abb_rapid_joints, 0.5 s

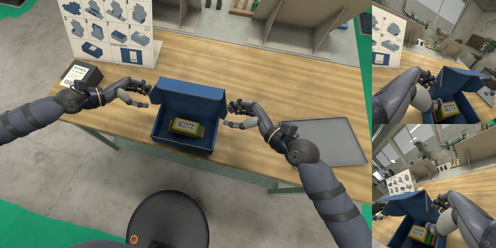R joints 23 53 -38 109 82 -28 43, 524 -122 1027, -3 88 -47, 100 3 0, 41, tips 15 19 124, 22 74 125, 4 75 125, -12 75 122, -28 77 109. L joints 26 63 -47 112 85 -17 46, 513 155 1026, 4 -88 -47, -100 -4 0, 40, tips 15 -19 124, 22 -73 125, 4 -75 125, -12 -76 122, -28 -77 110. Torso joints 790. Base. Camera 254 -60 1527, 37 11 -92, 28 -96 -1
T_ROB_R: MoveAbsJ [23.4,52.7,-38.1,108.8,82.0,-28.3,42.9], vmax, fine, tool0;
T_ROB_R: g_MoveTo 40.8;
T_ROB_R: Set_thumb [15.1,18.7,124.3];
T_ROB_R: Set_index [22.2,73.7,124.9];
T_ROB_R: Set_middle [4.4,75.1,125.2];
T_ROB_R: Set_ring [-12.1,74.9,121.6];
T_ROB_R: Set_little [-27.6,77.3,108.7];
T_ROB_L: MoveAbsJ [26.0,63.2,-46.9,111.7,85.2,-16.8,46.0], vmax, fine, tool0;
T_ROB_L: g_MoveTo 40.1;
T_ROB_L: Set_thumb [15.0,-18.8,124.0];
T_ROB_L: Set_index [21.9,-72.9,125.4];
T_ROB_L: Set_middle [3.6,-74.9,124.9];
T_ROB_L: Set_ring [-12.1,-75.6,121.7];
T_ROB_L: Set_little [-27.6,-76.8,109.7];
Set_torso [789.5];
Set_base [0.0,0.0,0.0];

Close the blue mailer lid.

T_ROB_R: MoveAbsJ [34.2,44.2,-35.3,87.7,108.7,-52.1,9.5], vmax, fine, tool0;
T_ROB_R: g_MoveTo 41.0;
T_ROB_R: Set_thumb [15.2,18.6,124.3];
T_ROB_R: Set_index [21.9,74.8,125.9];
T_ROB_R: Set_ring [-12.1,75.1,121.6];
T_ROB_R: Set_little [-27.7,77.4,108.7];
T_ROB_L: MoveAbsJ [31.9,52.7,-37.9,91.6,116.2,-45.4,7.1], vmax, fine, tool0;
T_ROB_L: g_MoveTo 40.9;
T_ROB_L: Set_thumb [15.1,-18.7,124.0];
T_ROB_L: Set_index [20.9,-74.3,125.4];
T_ROB_L: Set_ring [-12.1,-75.7,121.7];
T_ROB_L: Set_little [-27.7,-76.9,109.7];
Set_torso [788.6];
Set_base [-0.1,0.0,0.0];
